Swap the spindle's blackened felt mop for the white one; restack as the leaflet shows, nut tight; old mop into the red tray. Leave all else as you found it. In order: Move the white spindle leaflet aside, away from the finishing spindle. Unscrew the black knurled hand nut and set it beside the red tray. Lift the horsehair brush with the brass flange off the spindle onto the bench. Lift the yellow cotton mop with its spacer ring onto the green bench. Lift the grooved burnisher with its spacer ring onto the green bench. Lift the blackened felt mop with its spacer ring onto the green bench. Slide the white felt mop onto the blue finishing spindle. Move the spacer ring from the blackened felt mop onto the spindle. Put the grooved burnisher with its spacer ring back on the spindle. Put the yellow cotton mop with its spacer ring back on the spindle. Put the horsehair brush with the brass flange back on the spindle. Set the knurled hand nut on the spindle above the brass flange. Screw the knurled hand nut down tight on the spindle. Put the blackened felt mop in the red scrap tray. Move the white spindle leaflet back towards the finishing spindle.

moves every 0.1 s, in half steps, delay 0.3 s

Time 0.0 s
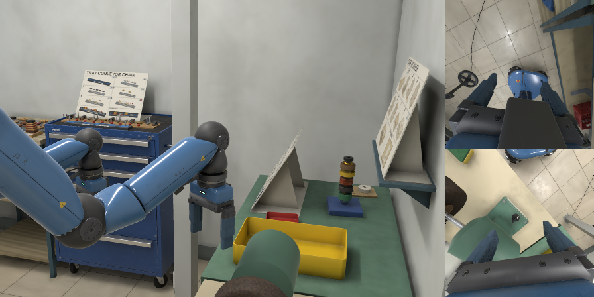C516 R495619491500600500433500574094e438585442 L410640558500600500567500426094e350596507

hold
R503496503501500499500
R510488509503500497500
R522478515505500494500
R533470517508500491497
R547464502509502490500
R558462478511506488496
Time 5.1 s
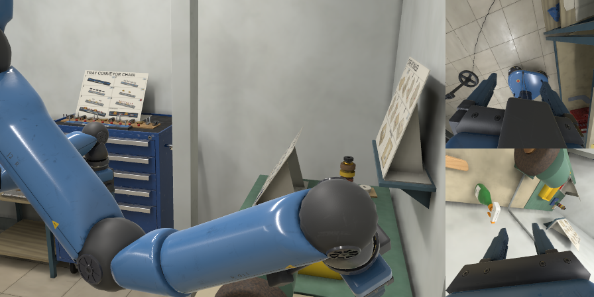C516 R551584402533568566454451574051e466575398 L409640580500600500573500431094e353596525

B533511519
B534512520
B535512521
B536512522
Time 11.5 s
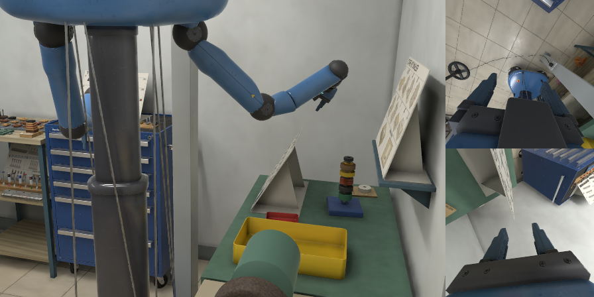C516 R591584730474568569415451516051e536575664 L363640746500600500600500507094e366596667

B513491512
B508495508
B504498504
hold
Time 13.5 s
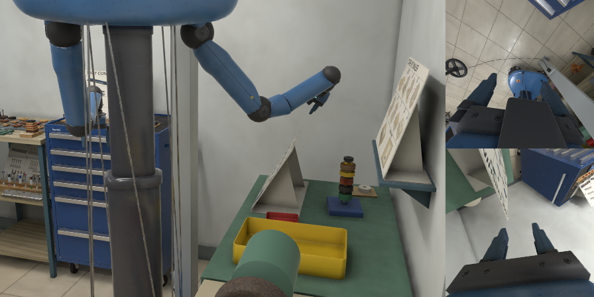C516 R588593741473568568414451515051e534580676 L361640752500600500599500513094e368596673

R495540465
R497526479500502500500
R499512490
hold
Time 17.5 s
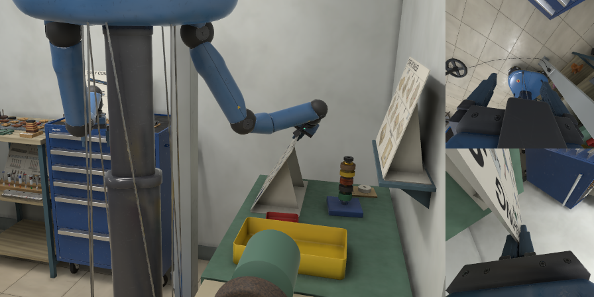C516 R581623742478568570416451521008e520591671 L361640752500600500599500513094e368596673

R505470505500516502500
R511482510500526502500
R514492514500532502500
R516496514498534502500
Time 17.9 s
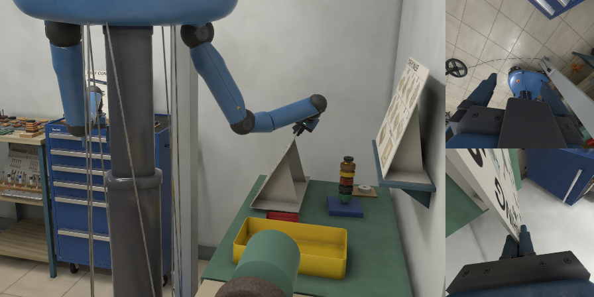C516 R582617742483567572417451527008e518591671 L361640752500600500599500513094e368596673

R516498514498536502500
R516498512500536500500
R516498512500536500500
R514498512500536502500
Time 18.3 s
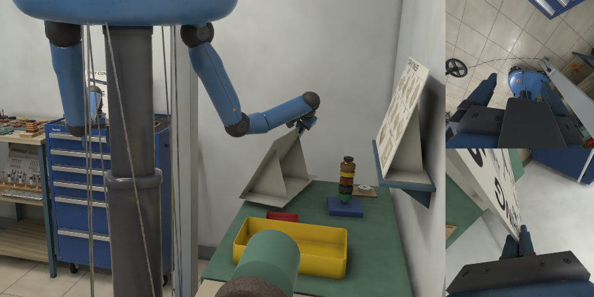C516 R585616745500568574426451545008e514593671 L361640752500600500599500513094e368596673

R514496512500536502500
R515498510498536502500
R517498510500536502500
R515498510500536502500
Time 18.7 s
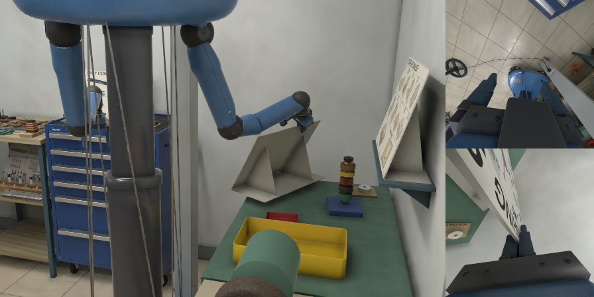C516 R589616749524567570444451566008e507596671 L361640752500600500599500513094e368596673

R513500508500534502500
R511504508500530502500
R507516505501520504500
R504524503501510504500
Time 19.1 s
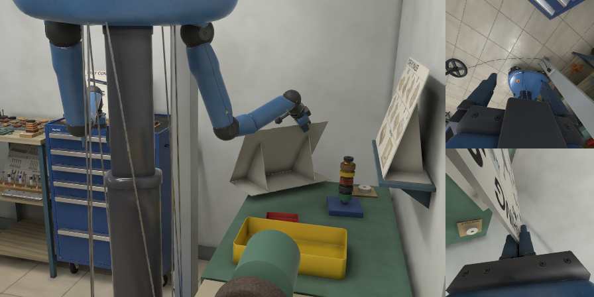C516 R593617751543567560464451580008e504597672 L361640752500600500599500513094e368596673

R502526498500504502500
R500520498
R498514500
R498508500500500502540
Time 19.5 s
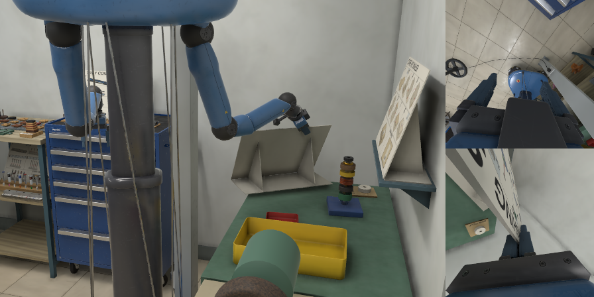C516 R595621752549567556473451583008e502597673 L361640752500600500599500513094e368596673

R498504500500500502540
R498502500500500502540
R498500500500500500540
R500500500500500500530
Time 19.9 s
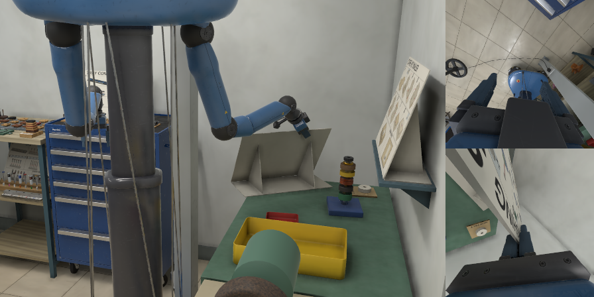C516 R594624752548568556474451583008e502597673 L361640751500600500599500513094e368596673

hold
hold
hold
hold
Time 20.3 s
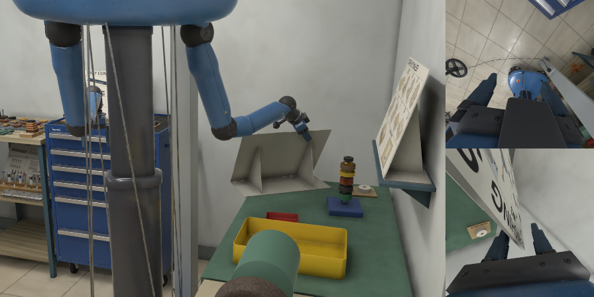C516 R594624752548568556474450583050e502597673 L361640752500600500599500513094e368596673

hold
R493490491
R484478482
R474462470
R468452457
R475454444494504501500
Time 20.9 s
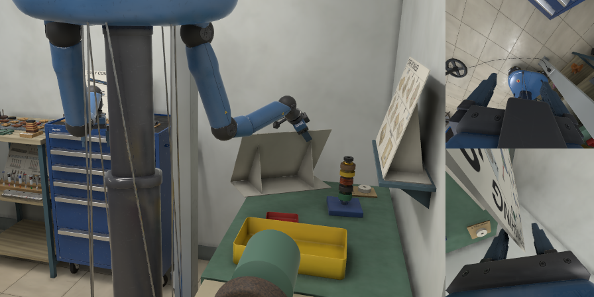C516 R593622751548568556474451583050e501598672 L361640752500600500599500513094e368596673

R495464435487506504500
R524482425478510511500
R550500416472514516500
R565510410467516522500
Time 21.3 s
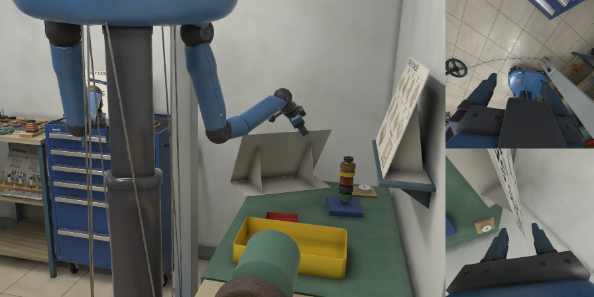C516 R588613740548570553476453585050e497599668 L361640751500600500599500513094e368596673

R569514407466516526500
R567512406470514528500
R565510406472514528500
R563508408476514531500
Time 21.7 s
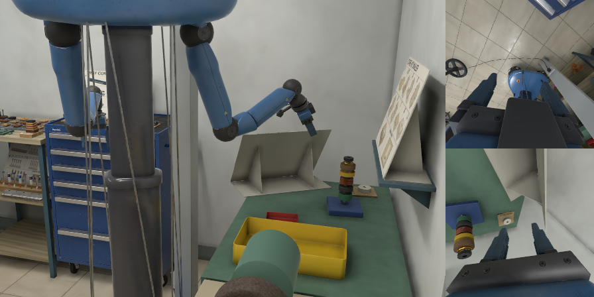C516 R599613722542585531490470595050e511595671 L361640752500600500599500513094e368596673

R563506410479512533503
R560506415481512534500
R555506423486512530500
R540504441491508523500
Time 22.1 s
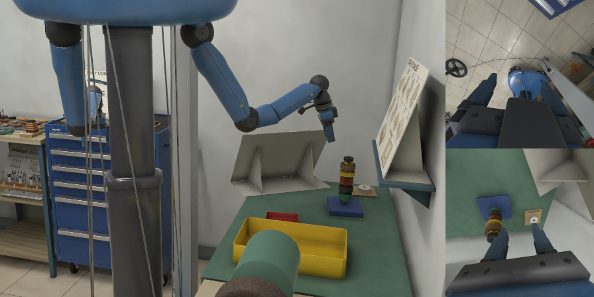C516 R613616701522597510505488599050e531584672 L361640751500600500599500513094e368596673

R525502463496504516500
R510500483497502508500
hold
hold
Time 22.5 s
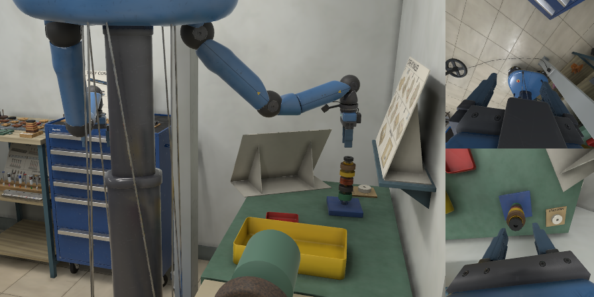C516 R624617686502600500513499599053e546570669 L361640751500600500599500513094e368596673

hold
hold
hold
R502502498
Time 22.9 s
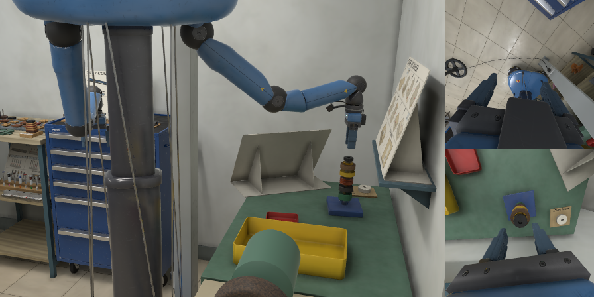C516 R624617685500600499513501599053e547569669 L361640752500600500599500513094e368596673

R502502500
hold
hold
hold
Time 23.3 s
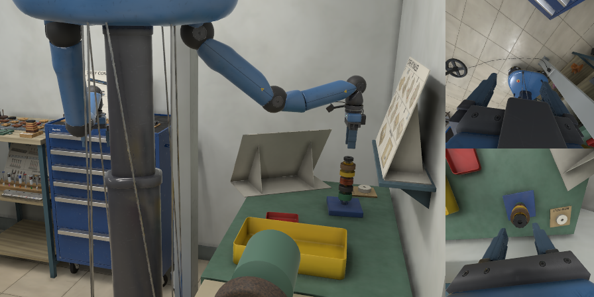C516 R625617685500600499513501599053e547569669 L361640751500600500599500513094e368596673

R500508500
R500518498
R498532500
R498542500
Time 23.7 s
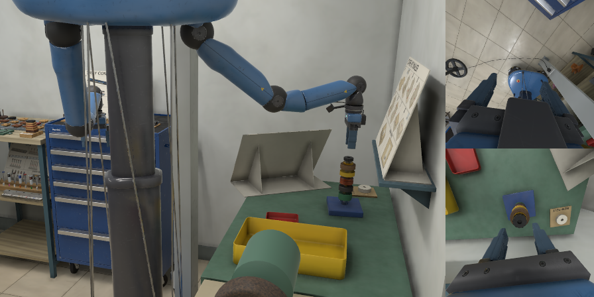C516 R625618685500600499513501599053e547569670 L361640752500600500599500513094e368596673

R498546500
R498544500
R498534500
R498522500
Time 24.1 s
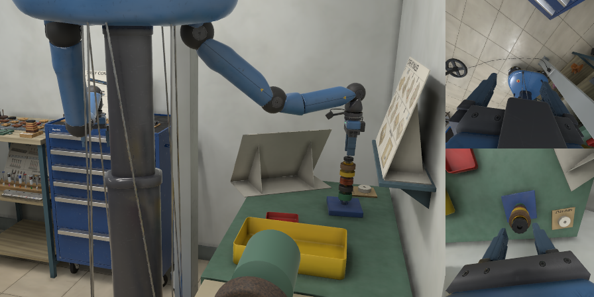C516 R624627685500600499513501599053e546570669 L361640751500600500599500513094e368596673

R500510500
hold
hold
R498498500500500500475
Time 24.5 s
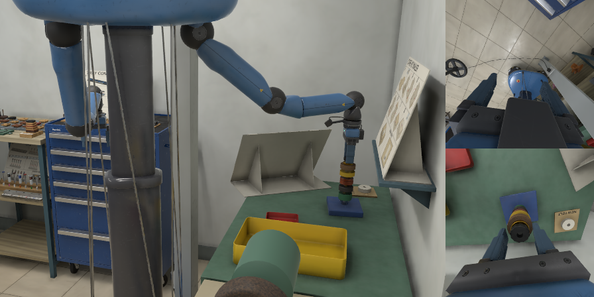C516 R624632685500600499513501599053e546571669 L361640751500600500599500513094e368596673

R498500500
R500500500
hold
hold
hold
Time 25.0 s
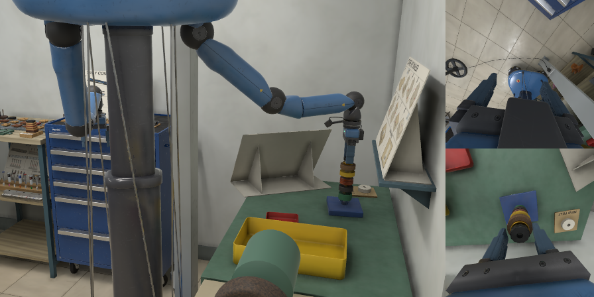C516 R624632685500600499513501599053e546571669 L361640751500600500599500513094e368596673

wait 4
R498498500
hold
hold
hold
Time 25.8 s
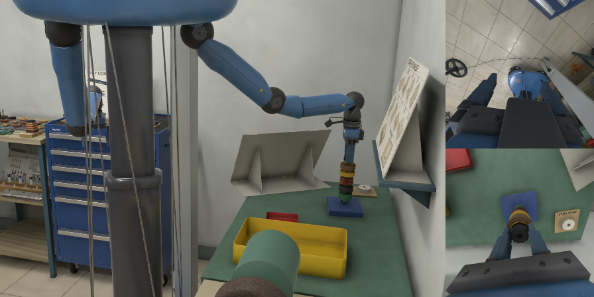C516 R624632685500600499513501599037e546571669 L361640752500600500599500513094e368596673

R498498500500456500500
R498498500500410500500
R498498500500396500500
R498498500500396500500
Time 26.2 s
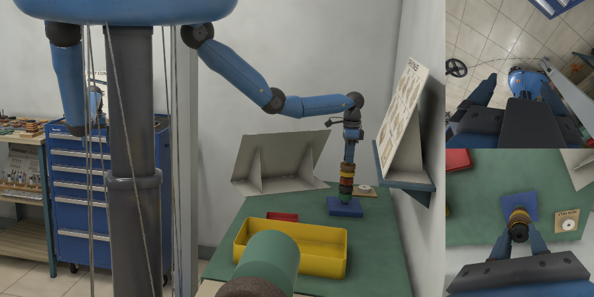C516 R624632685500600499500501600037e546571669 L361640752500600500599500513094e368596673

R498498500500394500500
R498498500500394500500
R498498498500394500500
R498498498500394500500
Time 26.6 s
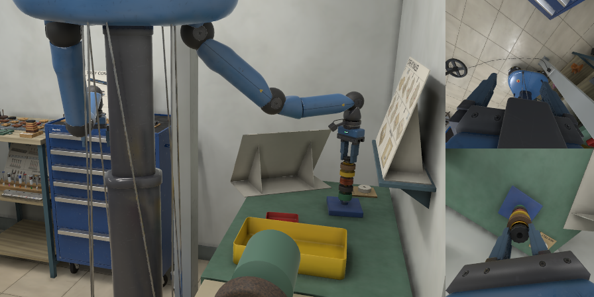C516 R624632685500600500436501577037e545571669 L361640752500600500599500513094e368596673

R498498500500394500500
R498498500500396500500
R498498500500396500500
R498498500500394500500
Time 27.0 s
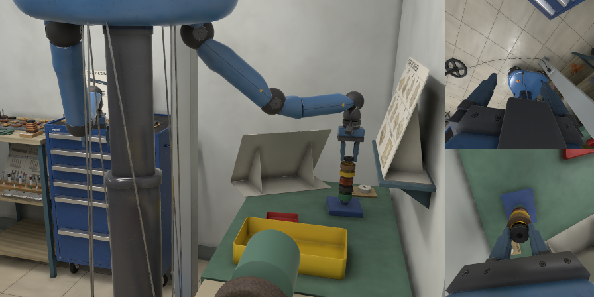C516 R624632685500600500400500497037e545571669 L361640752500600500599500513094e368596673

R498498500500394500500
R498498500500394500500
R500498498500394500500
R500498498500402500510
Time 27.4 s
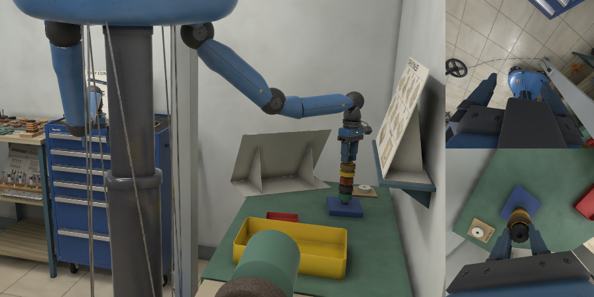C516 R624632685500600500433500426037e545571669 L361640751500600500599500513094e368596673

R500498500500440500500
R500498500500478500500
hold
hold
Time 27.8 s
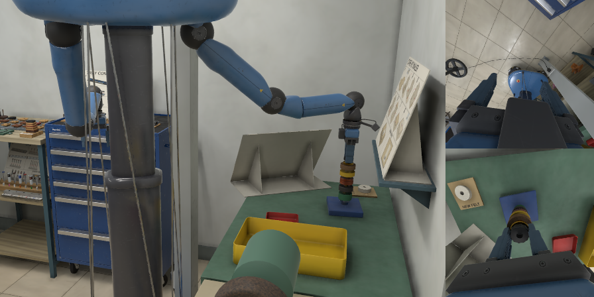C516 R624632685500600500492500400037e546571669 L361640752500600500599500513094e368596673

hold
R498500500500510500500
R498500500500550500500
R500500500500592500500
